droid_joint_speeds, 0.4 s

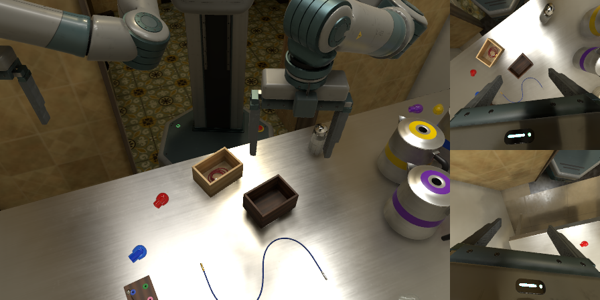R joints 77 -20 62 98 -81 -115 -73, 601 -405 958, -1 0 -100, 0 100 0, 128. L joints 82 25 -59 78 77 -115 48, 700 189 995, -1 0 -100, 0 100 0, 128. Torso joints 641. Base. Camera 1144 85 1487, -66 -3 -75, -5 100 0

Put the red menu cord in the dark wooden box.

[0.00, 0.01, 0.01, -0.02, 0.01, 0.01, 0.02, 0.00, 0.00, -0.01, -0.01, -0.03, -0.01, 0.00, -0.01, 0.00, 0.000, -0.005, -0.001, 0.001]
